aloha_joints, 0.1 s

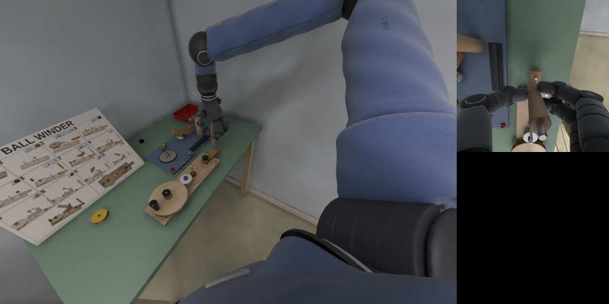R joints 125 40 -124 117 -70 20 -51, 676 -235 118, -2 -1 -100, -84 -54 2, 10, tips 0 -18 158, 15 15 160, -15 14 160. Torso joints 588. Base. Camera 129 -42 577, 63 -32 -70, -45 -89 0
[2.181, 0.702, -2.161, 2.046, -1.230, 0.344, -0.884, 0.07, 0.000, -0.018, 0.158, 0.015, 0.015, 0.160, -0.015, 0.014, 0.160, 0.588, 0.000, 0.000, 0.000]

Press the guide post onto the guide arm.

[2.171, 0.699, -2.171, 2.037, -1.243, 0.358, -0.897, 0.00, 0.000, -0.013, 0.156, 0.015, 0.007, 0.156, -0.015, 0.010, 0.158, 0.588, 0.000, 0.000, 0.000]
